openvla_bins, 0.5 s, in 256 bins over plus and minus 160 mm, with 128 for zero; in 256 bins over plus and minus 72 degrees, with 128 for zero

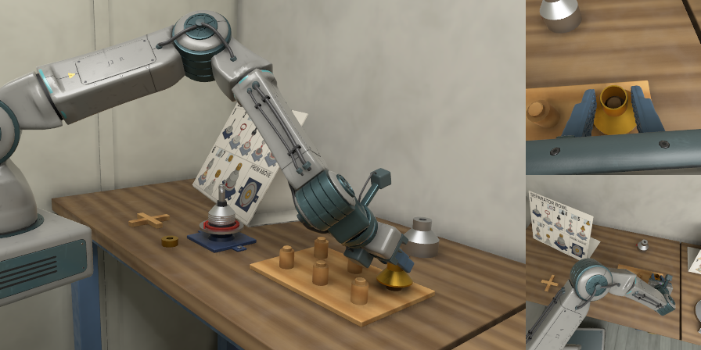R 226 146 925, 61 49 62, 63 18 -76, 38. Base. Camera 1201, 3 -98 -22

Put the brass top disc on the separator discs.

127 117 126 128 128 128 47 128 128 128
